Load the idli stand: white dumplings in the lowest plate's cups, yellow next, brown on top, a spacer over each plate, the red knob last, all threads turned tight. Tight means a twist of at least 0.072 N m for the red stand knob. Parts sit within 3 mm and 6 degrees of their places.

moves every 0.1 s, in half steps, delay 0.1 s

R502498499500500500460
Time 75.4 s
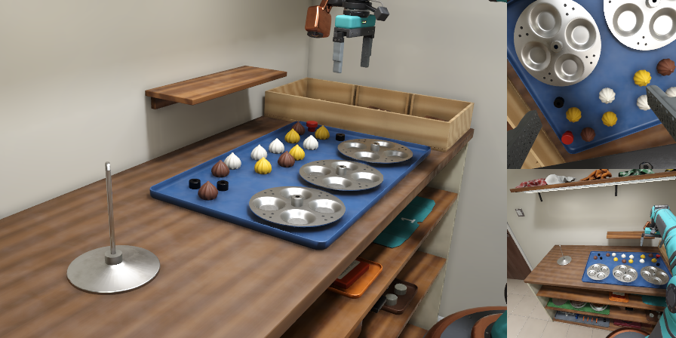C521 R564564602500600500431500428110

R494508505500490500460
R482524511500476500460
R471538518500464500474
R469544520500458500500
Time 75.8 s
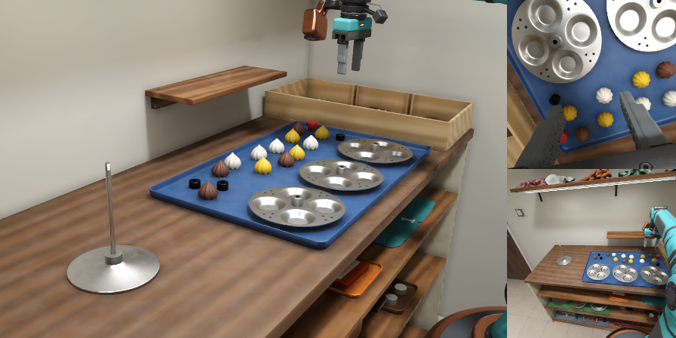C521 R562567604500600500438500421050

R469544520500458500500
R469546520500458500500
R469544520499458502500
R469546518499458502500
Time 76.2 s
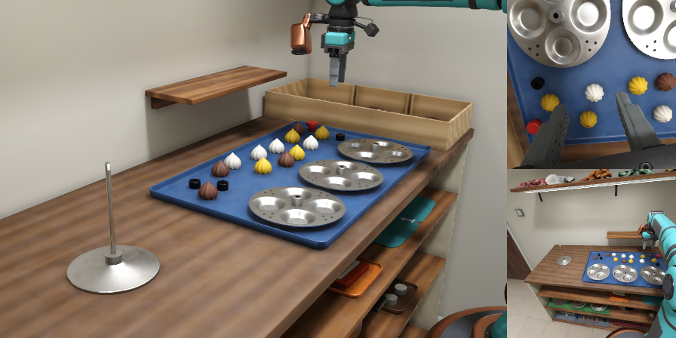C521 R556575608501600500462500408050

R471546518499458502500
R474548517502458501500
R474548517502458501500
R476550516500458500500
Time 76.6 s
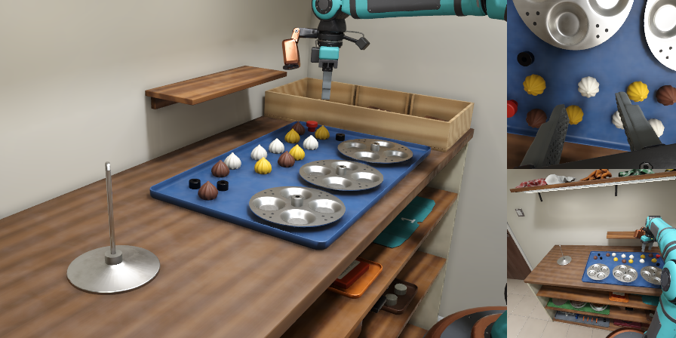C521 R550585611500600500488500401050

R477550514500458500500
R479554513500458500500
R484554510499458502500
R487554509499458502500
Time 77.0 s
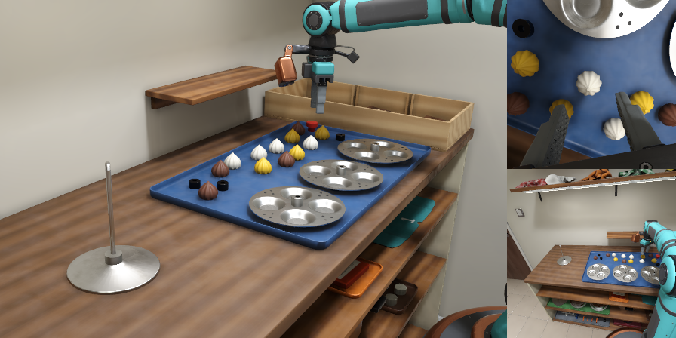C521 R546595614500600500516500401050

R492556506500458500500
R493556504500458500500
R498542501500468500500
R500522500
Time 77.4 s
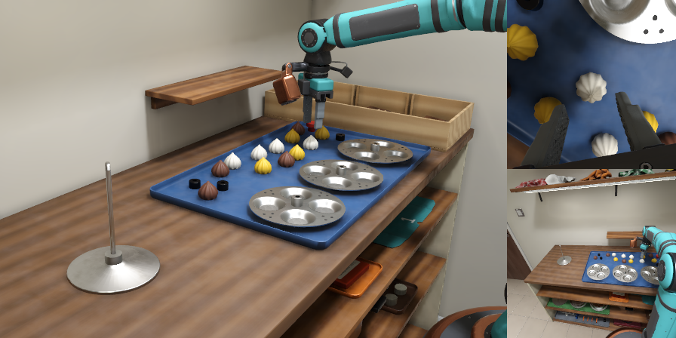C521 R544606615500600500542500409050

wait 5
R502496499
hold
hold
R502496499
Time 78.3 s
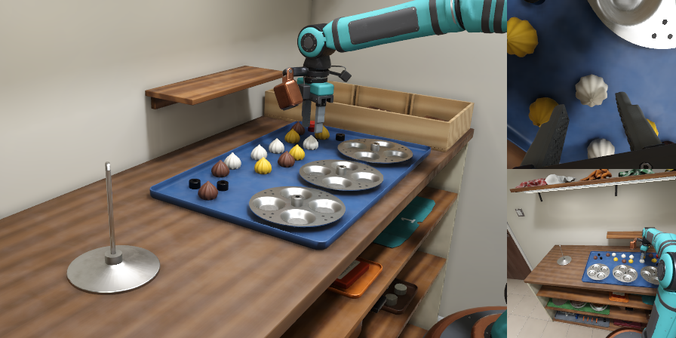C521 R544607615500600500546500411050

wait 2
R501502498500500500497
R500520500502500501496
R500542500
R501554498500498500497
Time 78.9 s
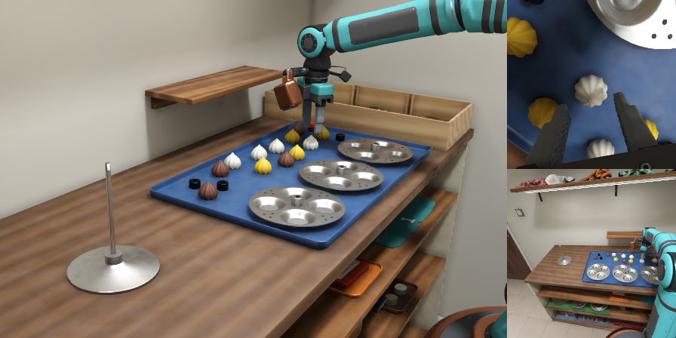C521 R544608615500600500546500411046

R501550498
R501532498500500500497
hold
R502498499501500502497
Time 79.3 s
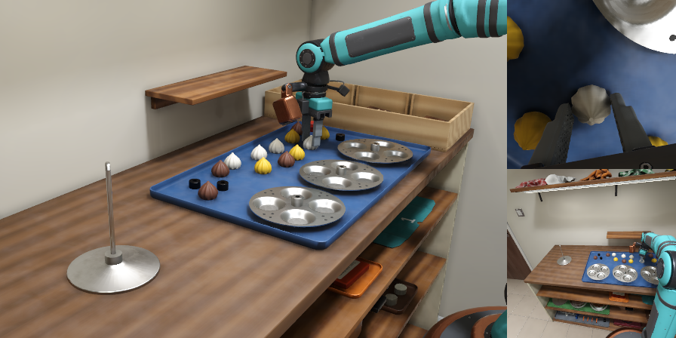C521 R544618615500600500546500411040

hold
hold
R500498500500500500497
hold
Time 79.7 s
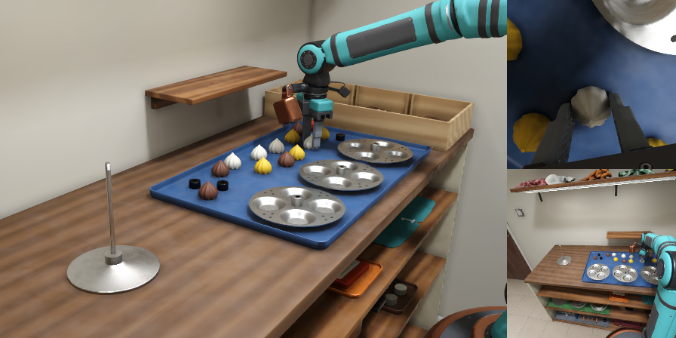C521 R544618615499600500546501411038

hold
hold
R502498499500500500497
hold
hold
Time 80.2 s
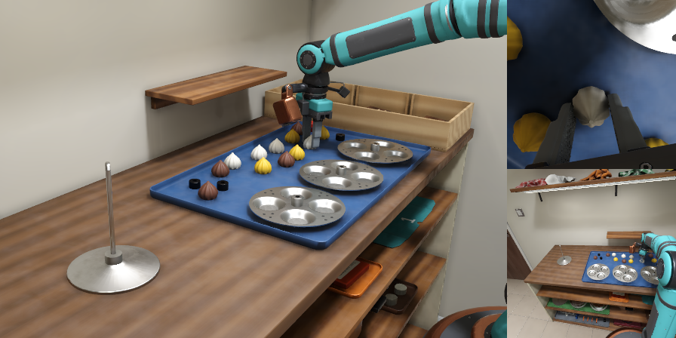C521 R544618615500600500546500411035

hold
R501466496
R503436490
R505420462500494500500
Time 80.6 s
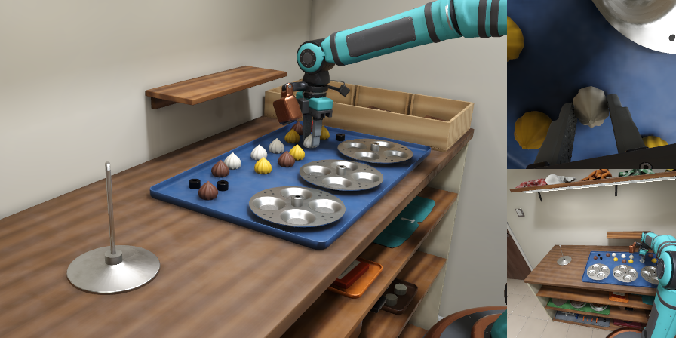C521 R544615615500600500546500411033

R509430430500488500500
R511452401500484500500
R513472389500484500500
R515488383500484500500
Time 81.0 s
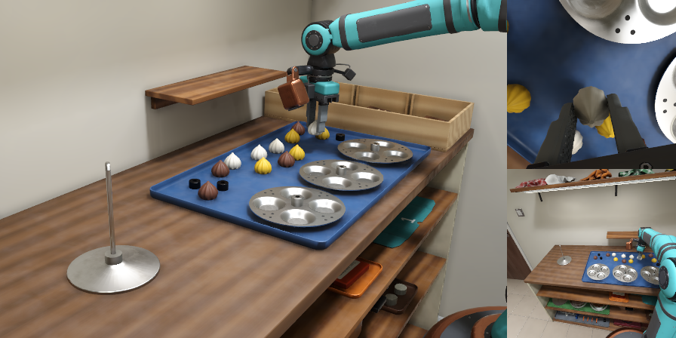C521 R545604602500600501553501415033

R515494383498484499500
R515496383498484499500
R515496383498484499500
R515496383499484502500
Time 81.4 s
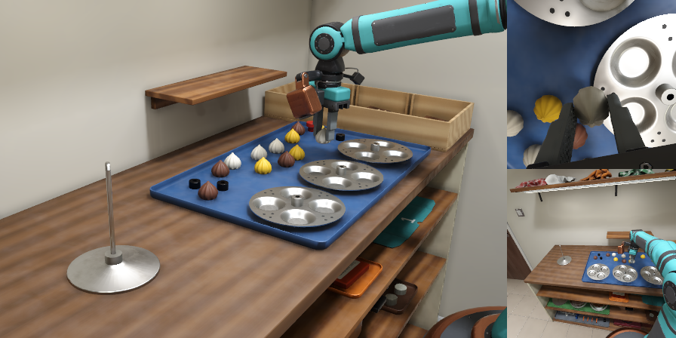C521 R548603580500600501561500421033

R515498381499484502500
R515500383498484499500
R514504385498484499500
R511516401498486499500
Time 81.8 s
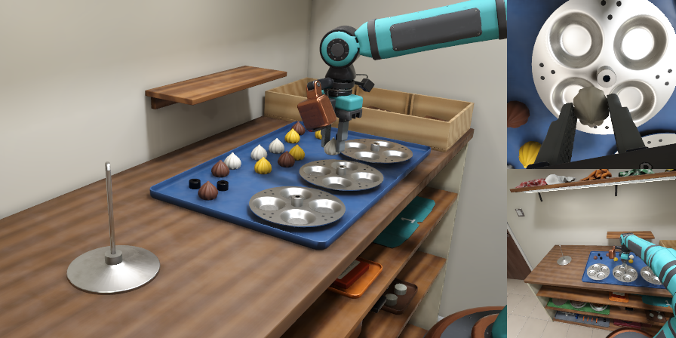C521 R550603558500600501569501428033

R509520423498490501500
R505518456498494501500
hold
hold
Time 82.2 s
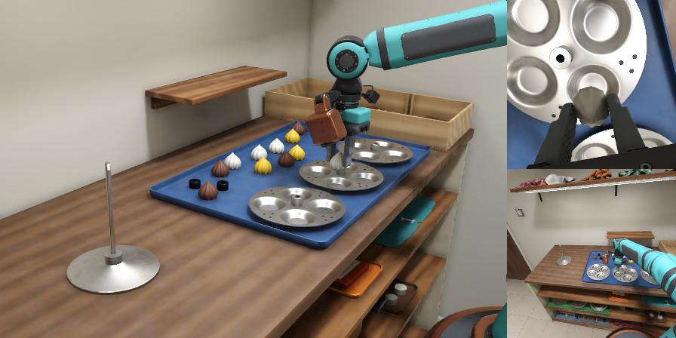C521 R552606546500600500573500432033

R502498499
hold
R502502499
R502520499
R502540501
R500550500501500498500
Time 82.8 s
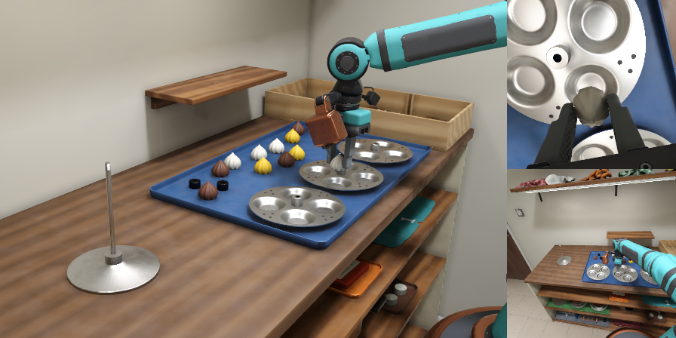C521 R552607545499600500574500432033

R500546500
R502530499
hold
hold
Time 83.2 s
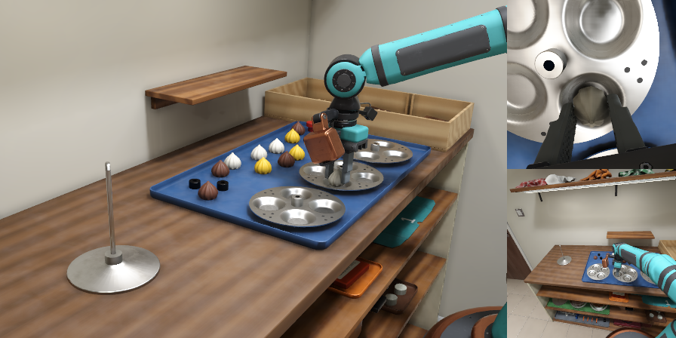C521 R551616545501600500574500432033

hold
hold
R500498500499500502517
hold
hold
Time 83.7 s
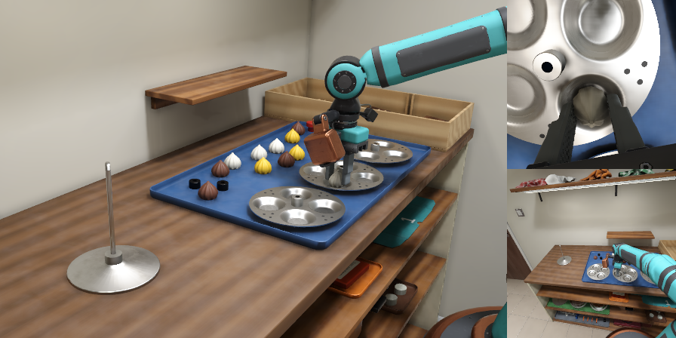C521 R552616545500600500574500432041

hold
R502480501
R499450504
R483432520
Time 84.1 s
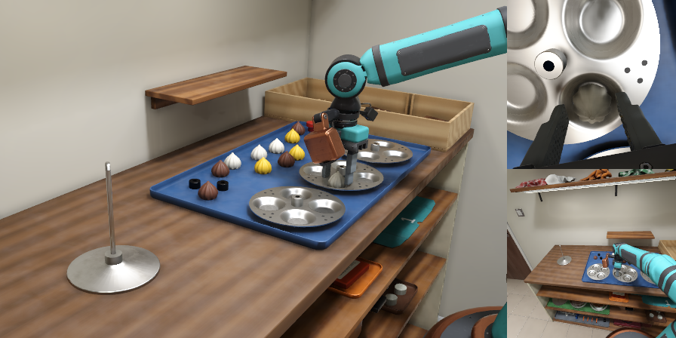C521 R551615546500600500574500432050

R459438546500498500500
R435460570501496498500
R422480585
R419490588502496501500
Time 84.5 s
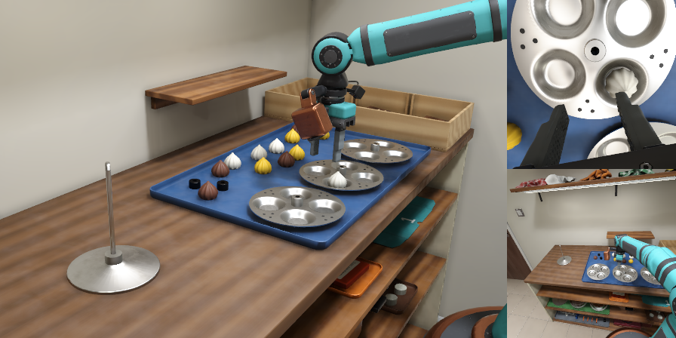C521 R543605555500600500575500433050

R419496588502496501500
R421496589502496501500
R419496588500496500500
R419496588
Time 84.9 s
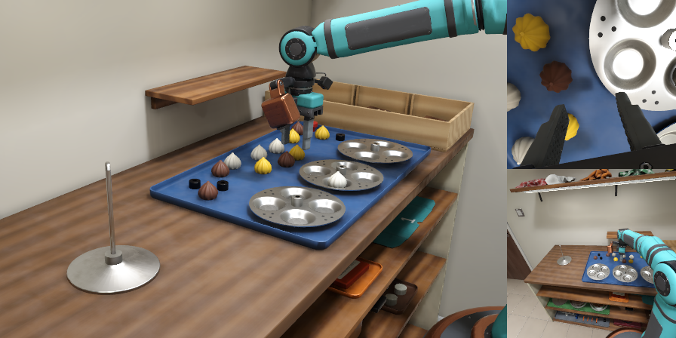C521 R527604571500600500576500435050

R419500588501496502500
R427508582502496501500
R439518569
R461520547
